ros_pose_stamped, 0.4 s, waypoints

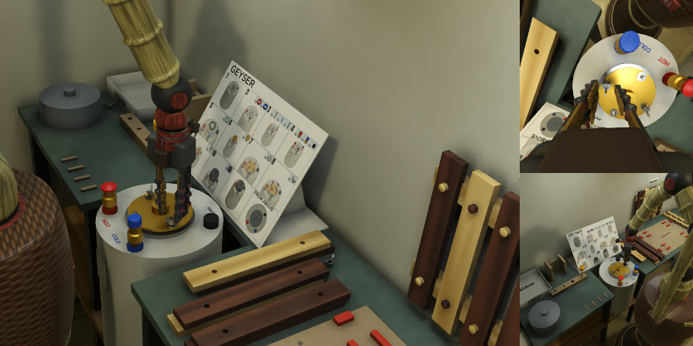R 426 6 88, 0 -1 -100, -63 78 -1, 34. Base. Camera 5 -1181 986, 40 75 -54, 90 -43 7
pose: {position: {x: 0.4262, y: 0.0056, z: 0.0877}, orientation: {x: 0.335, y: -0.942, z: 0.004, w: 0.002}}
gripper: {position: 0.0339}
base: {forward: 0.0000, left: 0.0000, turn_left: 0.000}

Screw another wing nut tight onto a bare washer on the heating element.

pose: {position: {x: 0.4266, y: 0.0055, z: 0.0912}, orientation: {x: 0.735, y: -0.678, z: 0.002, w: 0.003}}
base: {forward: 0.0001, left: 0.0000, turn_left: 0.000}
